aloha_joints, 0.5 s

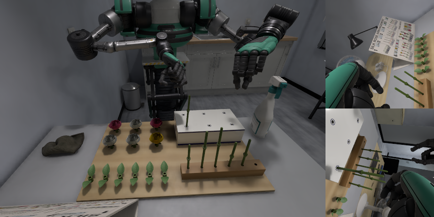R joints 71 36 -90 131 8 -85 20, 437 -28 1025, 67 -42 -61, 52 85 -1, 15, tips 17 26 106, 18 67 107, 7 44 74, -10 40 66, -22 39 60. L joints 49 39 -28 93 76 -68 -39, 583 160 1089, 31 -14 -94, -43 86 -27, 10, tips 15 -29 124, 15 -65 125, 6 -43 74, -10 -40 66, -21 -39 59. Torso joints 331. Base. Camera 961 -97 1272, -84 6 -54, 9 100 -3
[0.862, 0.688, -0.491, 1.620, 1.334, -1.183, -0.675, 0.11, 0.015, -0.029, 0.124, 0.015, -0.065, 0.125, 0.006, -0.043, 0.074, -0.010, -0.040, 0.066, -0.021, -0.039, 0.059, 1.234, 0.632, -1.571, 2.289, 0.143, -1.477, 0.341, 0.15, 0.017, 0.026, 0.106, 0.018, 0.067, 0.107, 0.007, 0.044, 0.074, -0.010, 0.040, 0.066, -0.022, 0.039, 0.060, 0.331, 0.000, 0.000, 0.000]

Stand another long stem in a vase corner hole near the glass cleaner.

[0.974, 0.595, -0.611, 1.577, 1.042, -1.256, -0.216, 0.11, 0.015, -0.029, 0.124, 0.015, -0.065, 0.126, 0.006, -0.043, 0.074, -0.010, -0.041, 0.066, -0.021, -0.039, 0.059, 1.304, 0.979, -1.492, 2.334, 0.603, -0.949, -0.013, 0.16, 0.017, 0.025, 0.106, 0.018, 0.068, 0.107, 0.007, 0.044, 0.074, -0.010, 0.040, 0.065, -0.021, 0.039, 0.060, 0.331, 0.000, 0.000, 0.000]
